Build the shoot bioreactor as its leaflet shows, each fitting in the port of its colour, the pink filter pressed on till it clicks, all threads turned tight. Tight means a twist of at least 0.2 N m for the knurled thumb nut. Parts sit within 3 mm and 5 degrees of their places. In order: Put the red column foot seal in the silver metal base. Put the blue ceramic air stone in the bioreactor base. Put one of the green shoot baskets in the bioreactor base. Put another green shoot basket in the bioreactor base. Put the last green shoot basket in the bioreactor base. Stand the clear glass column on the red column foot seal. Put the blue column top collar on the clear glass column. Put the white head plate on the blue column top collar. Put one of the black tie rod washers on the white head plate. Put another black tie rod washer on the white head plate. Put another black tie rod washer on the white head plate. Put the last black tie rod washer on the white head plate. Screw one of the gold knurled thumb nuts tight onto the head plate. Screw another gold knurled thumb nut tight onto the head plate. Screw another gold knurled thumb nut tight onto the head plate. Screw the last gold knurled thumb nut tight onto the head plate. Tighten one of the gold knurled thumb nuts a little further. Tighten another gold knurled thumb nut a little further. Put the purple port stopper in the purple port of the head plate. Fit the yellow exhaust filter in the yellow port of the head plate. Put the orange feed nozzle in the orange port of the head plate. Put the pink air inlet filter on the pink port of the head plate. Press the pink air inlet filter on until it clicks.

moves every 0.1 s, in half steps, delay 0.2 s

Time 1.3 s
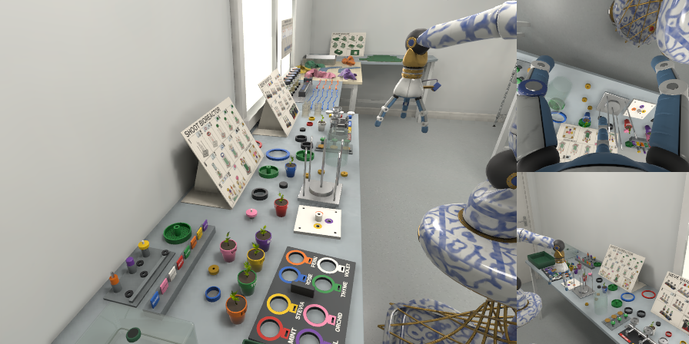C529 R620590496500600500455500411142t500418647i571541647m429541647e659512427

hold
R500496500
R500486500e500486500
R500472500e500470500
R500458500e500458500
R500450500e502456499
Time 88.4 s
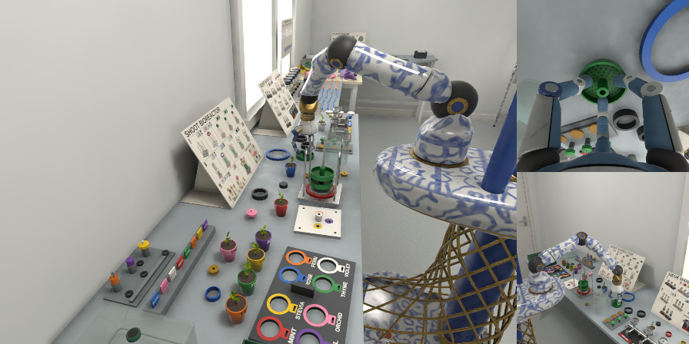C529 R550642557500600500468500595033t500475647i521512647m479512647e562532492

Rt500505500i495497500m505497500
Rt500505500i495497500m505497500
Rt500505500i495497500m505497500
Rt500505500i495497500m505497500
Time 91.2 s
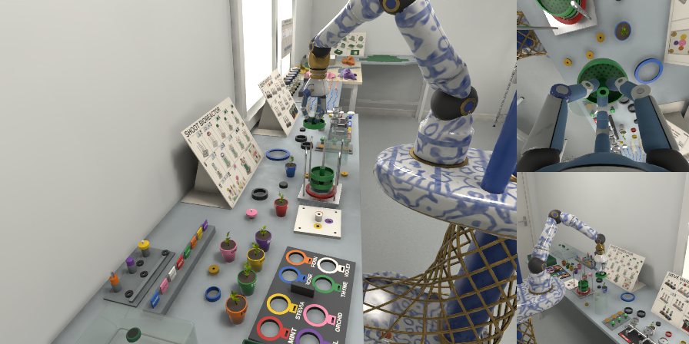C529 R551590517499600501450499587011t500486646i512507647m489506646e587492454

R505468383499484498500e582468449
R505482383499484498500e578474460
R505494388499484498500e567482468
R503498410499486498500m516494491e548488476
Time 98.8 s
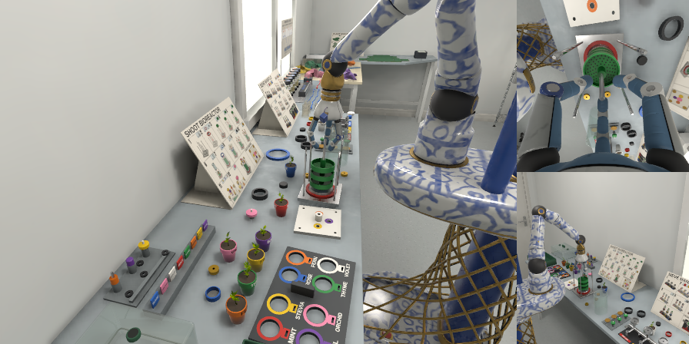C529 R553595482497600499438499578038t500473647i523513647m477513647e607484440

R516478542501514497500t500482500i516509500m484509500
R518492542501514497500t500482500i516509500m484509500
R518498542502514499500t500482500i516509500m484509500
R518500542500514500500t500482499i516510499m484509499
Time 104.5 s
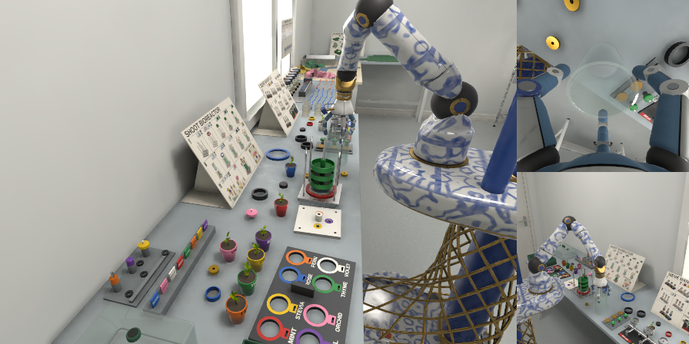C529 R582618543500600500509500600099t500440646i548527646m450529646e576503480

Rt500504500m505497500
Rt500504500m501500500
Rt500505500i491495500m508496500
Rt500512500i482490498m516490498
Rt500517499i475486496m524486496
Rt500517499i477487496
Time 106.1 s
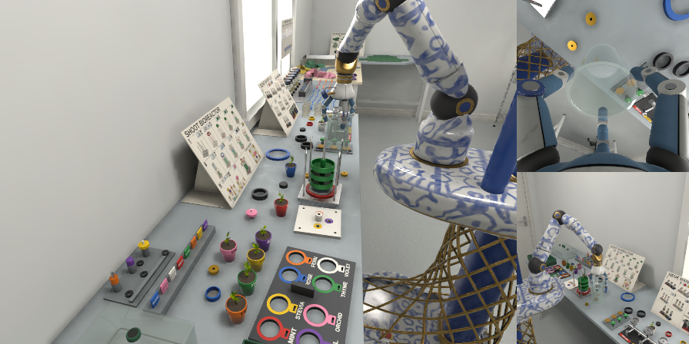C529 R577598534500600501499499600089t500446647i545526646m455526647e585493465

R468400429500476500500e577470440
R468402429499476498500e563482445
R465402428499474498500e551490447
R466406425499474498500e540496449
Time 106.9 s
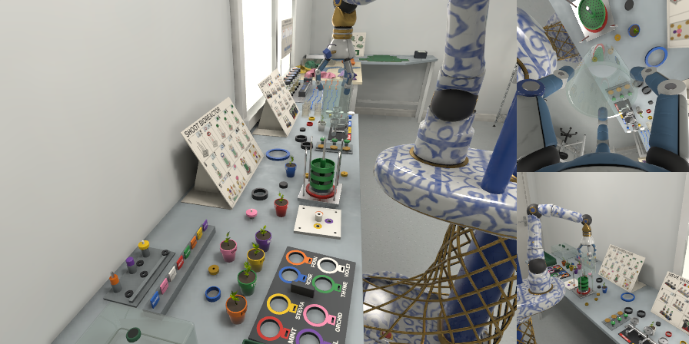C529 R564560505500600501463499593089t500446647i545526646m455526647e611483439

R461498416499470498500
R472500440498478501500
R486500469
hold
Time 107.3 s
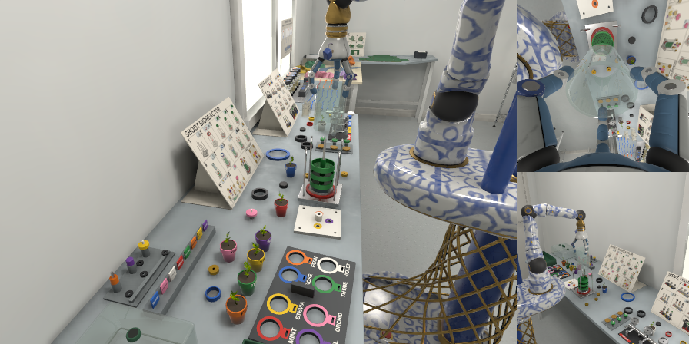C529 R554558483501600501440500580089t500446647i545526646m455526647e615485430

R499498498
hold
R500500500500498500500
R499518503497494499500
R500538504496490500500
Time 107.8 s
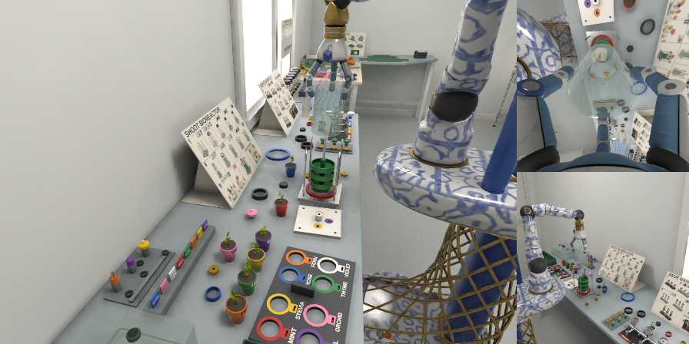C529 R552558481500600500438500579089t500446647i545526646m455526647e615485429

R500556504497492499500
R501562502
R498566501
R498566501
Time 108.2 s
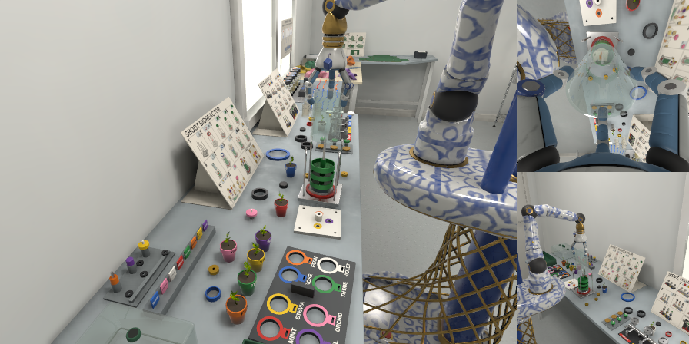C529 R552568481501600498434502575089t500446647i545526646m455526647e612485432

R500560500
R500550500
R500528500
hold
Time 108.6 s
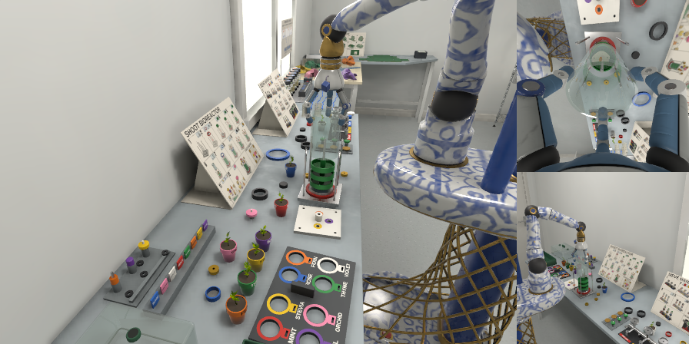C529 R552581481501600499434502575089t500446647i545526646m455526647e607486433

hold
hold
R503504501498500501500
R504510503499500503500
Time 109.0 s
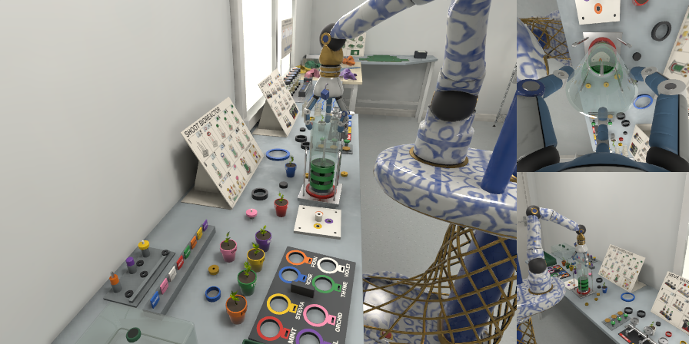C529 R552584481501600499434501575089t500446647i545526646m455526647e607486433

hold
R502500499
hold
hold
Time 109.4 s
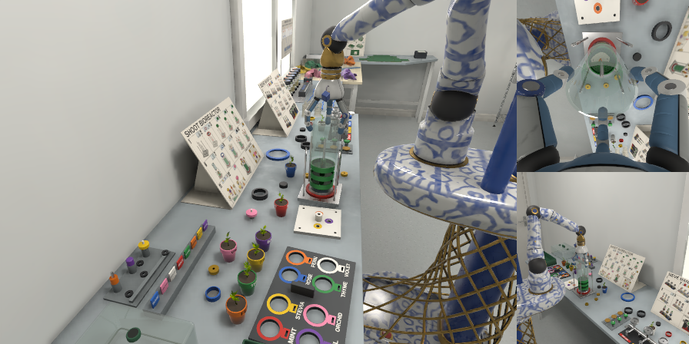C529 R553586482500600498434501575089t500446647i545526646m455526647e607486434

R501498502
R499502503
R498504501
R498506501499500498500
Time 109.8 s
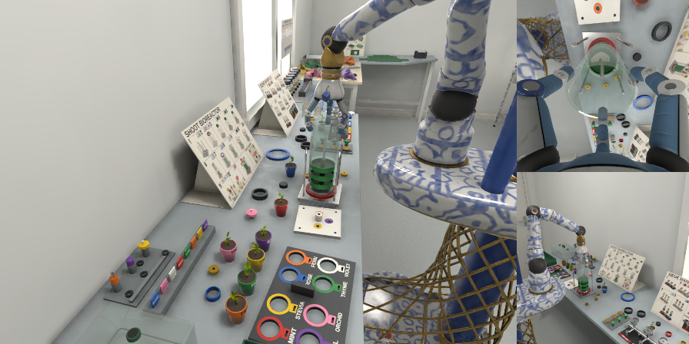C529 R553586482499600498434501575089t500446647i545526646m455526647e607486434

R500506500
R500508500
R502506499
hold
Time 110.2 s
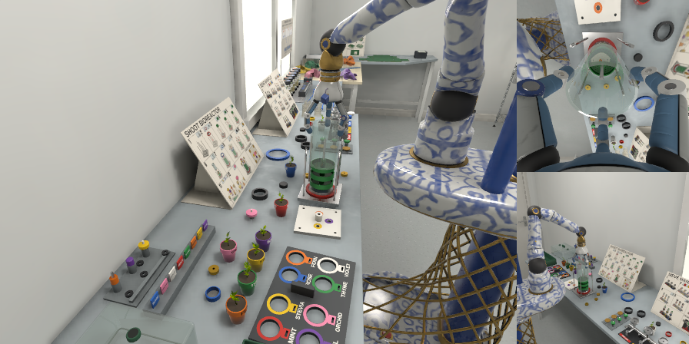C529 R552588482500600498434502575089t500446647i545526646m455526647e605487434

R501500502
hold
R500498500
R500500500
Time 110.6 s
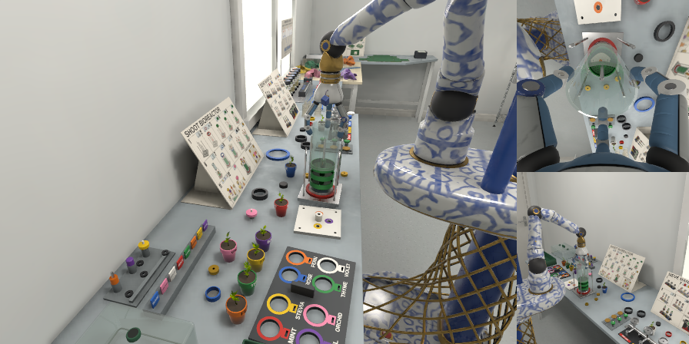C529 R553589482500600498434502575089t500446647i545526646m455526647e604487434

R500524500
R500550500
R499566498
R499568498e454522500
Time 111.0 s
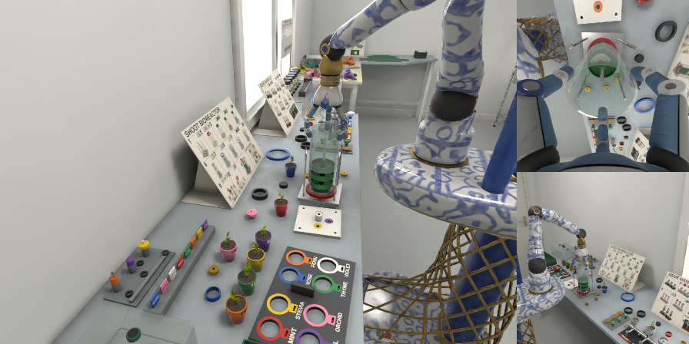C529 R553594482500600498434502575089t500446647i545526646m455526647e601488434

R502564499e457524501
R502554499e463520504
R502532499e480512504
R500508500499500503500e495504503
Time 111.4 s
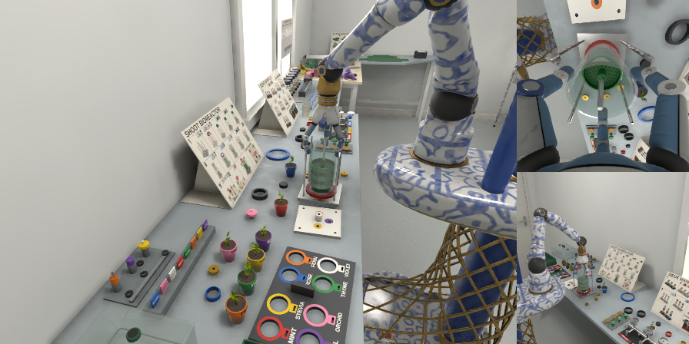C529 R553607481501600498434502575089t500446647i545526646m455526647e594492434

hold
hold
R501498502
R501502502
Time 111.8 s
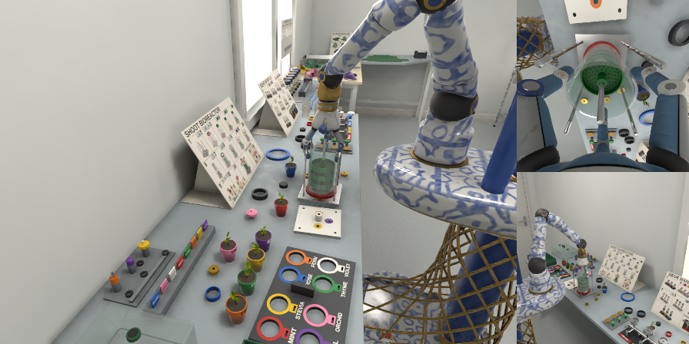C529 R553609481500600498434501575089t500446647i545526646m455526647e591493434

R501504502
R501506502
R500506500
R500508500
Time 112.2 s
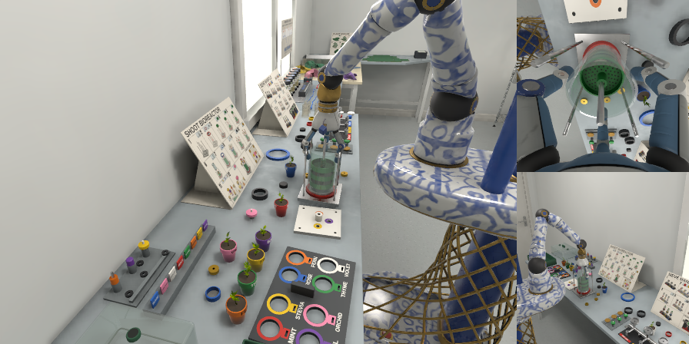C529 R553610482500600498434501575089t500446647i545526646m455526647e591494435

R500506500
R500504500
R500500500500500500500
hold
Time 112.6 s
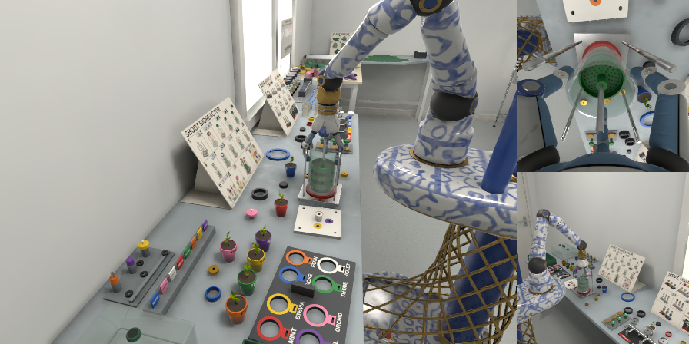C529 R553612482500600498434501575089t500446647i545526646m455526647e589495435

R500498500
R500500500t500513499i482491498m517490498
Rt500504500i494497500m506496500
Rt500499500i501500500m499500500
Rt500499500i501501500m499501500
Rt500499500i501501500m499501500
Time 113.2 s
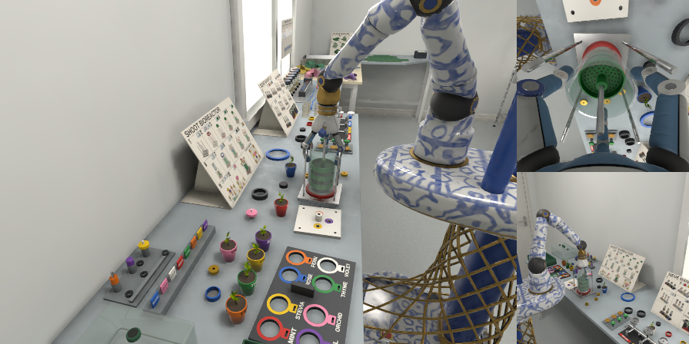C529 R553612482500600498434501575094t500443647i547527646m453527647e589495435

Rt500498500i502501500m499501500
Rt500495500i506503500m494504500
Rt500491500i509505500m491506500
Rt500494500i507504500m493504500
Rm496502500
hold
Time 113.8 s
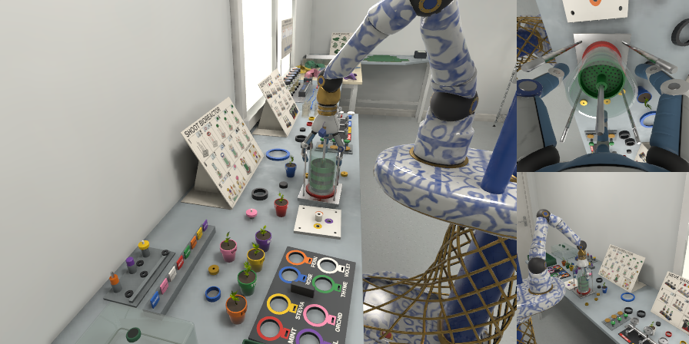C529 R553612482500600498434501575111t500436647i554531647m446531647e589495435

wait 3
R500470500
R500436500
R501404502e562466493
R497390511502502499500t500499500i501501500m499501500e562470496
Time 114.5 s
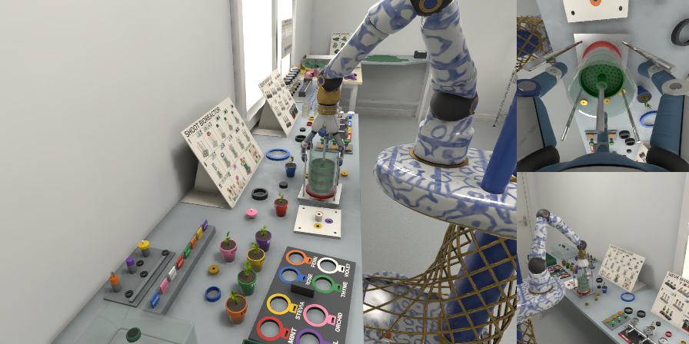C529 R552608481500600498434501575112t500436647i555532647m445532647e594492435

R484408543502512499500t500493500i506504500m494504500e520488507
R470436578501522497500
R455470606501530497500
R451492615501532497500t500499500
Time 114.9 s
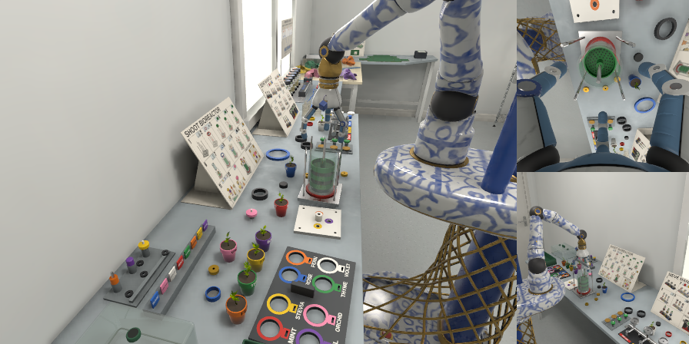C529 R551589487499600498438501578120t500432647i558534647m441534647e598489436

R453506619500534500500
R453514619501534502500e409558567
R454532616501532502500e414566572
R456550608503530501500
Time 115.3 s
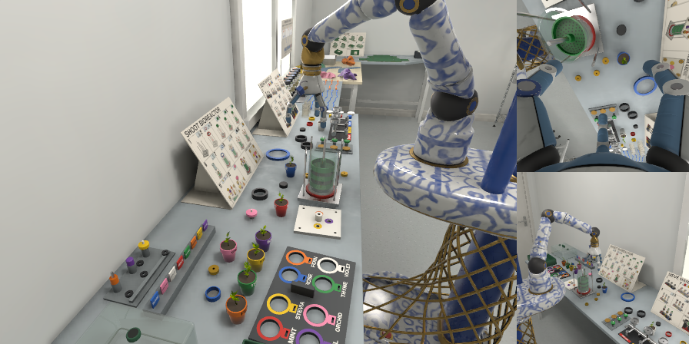C529 R541587510501600498458502591125t500429647i561535647m439535647e579499449

R458566603503530501500
R459574597501528502500
R461578596502526504500
R463580595502526504500
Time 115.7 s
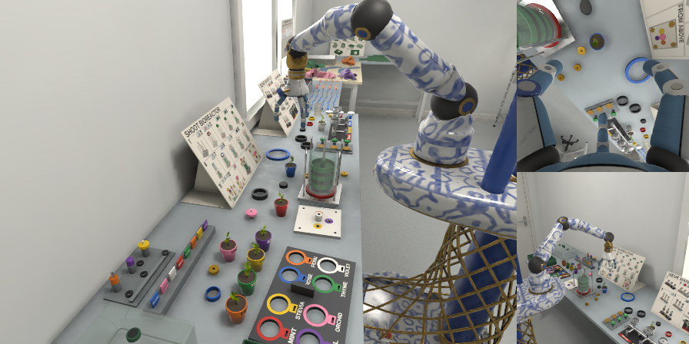C529 R532598532502600499479502598125t500429647i561536647m439535647e564515466

R462580593502528504500
R463582591501526502500e483600591
R469590576503522501500e491598580
R477596558502518504500e499588564
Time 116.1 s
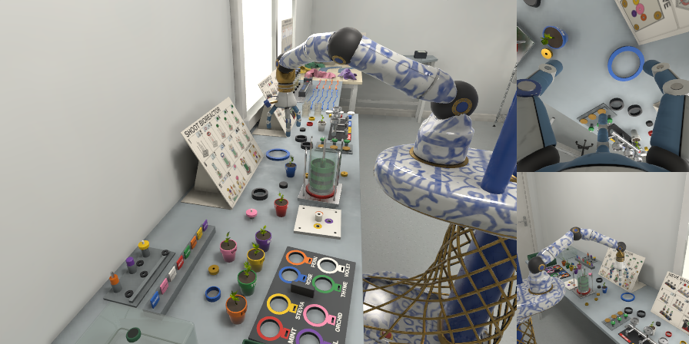C529 R525612550501600499495501600125t500429647i561536647m439535647e559528480

R484584534502510504500
R493564513
R496536502
hold
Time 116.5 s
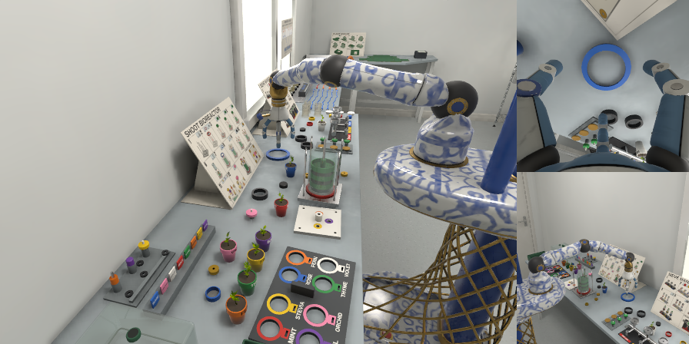C529 R520632563501600499508501600125t500429647i561536647m439535647e558549495

hold
hold
R501518502501502502500
R500538504
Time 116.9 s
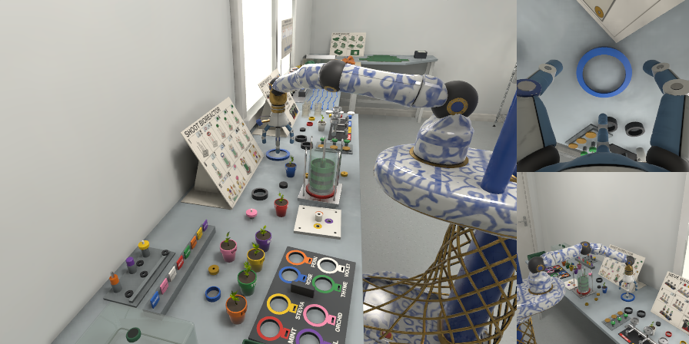C529 R520635563501600500508500600125t500429647i561536647m439535647e558549495

R500544504
R499536503
R500530500
R500524500
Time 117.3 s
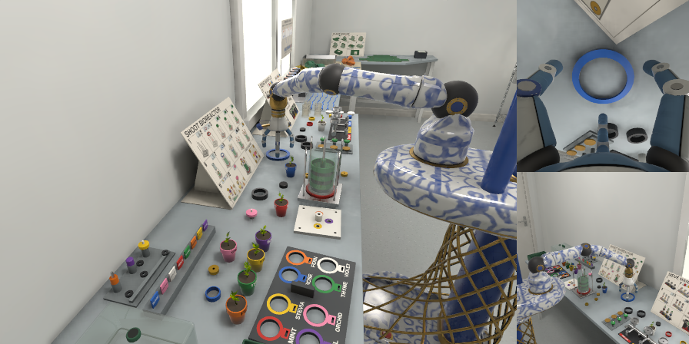C529 R520641563500600500509500600125t500429647i561536647m439535647e558554497

hold
R500504500
hold
Rt500506500i496497500m504498500
